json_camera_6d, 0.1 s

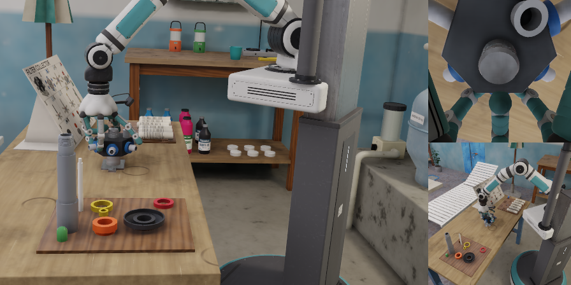R -332 4 1451, -6 96 27, -29 24 -93, 92, tips 0 -119 127, 110 -36 130, 14 18 147, 13 -17 93, -22 -8 147. Base. Camera 482, 6 -96 -27
{"arm": {"position": [-0.332, 0.004, 1.451], "rotation": [0.956, 0.132, -0.261, -0.287, 0.244, -0.926], "gripper": 0.092, "thumb": [0.000, -0.119, 0.127], "index": [0.110, -0.036, 0.130], "middle": [0.014, 0.018, 0.147], "ring": [0.013, -0.017, 0.093], "little": [-0.022, -0.008, 0.147]}, "base": [0.000, 0.000, 0.000]}

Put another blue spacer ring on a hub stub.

{"arm": {"position": [-0.332, 0.004, 1.452], "rotation": [0.956, 0.131, -0.262, -0.287, 0.245, -0.926], "gripper": 0.093, "thumb": [0.000, -0.119, 0.127], "index": [0.112, -0.036, 0.129], "middle": [0.019, 0.024, 0.147], "ring": [0.013, -0.016, 0.093], "little": [-0.029, -0.010, 0.147]}, "base": [0.000, 0.000, 0.000]}
